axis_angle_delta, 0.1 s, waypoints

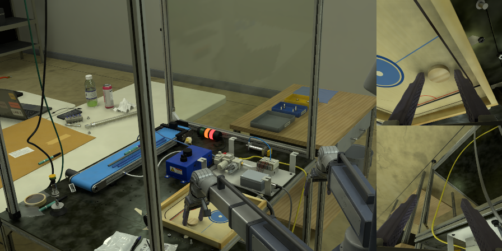R 364 -574 24, 27 -34 -90, 79 61 0, 80. L 668 -158 20, 35 -19 -92, 47 88 0, 54. Camera -259 1033 1032, 57 -73 -39, -80 -60 -5

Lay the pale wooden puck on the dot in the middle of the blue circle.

right position: 0.0 0.0 0.0; rotation: -0.30 0.05 0.95 0.4
left position: 0.0 0.0 0.0; rotation: -0.57 -0.82 0.04 0.3; gripper: 1.1
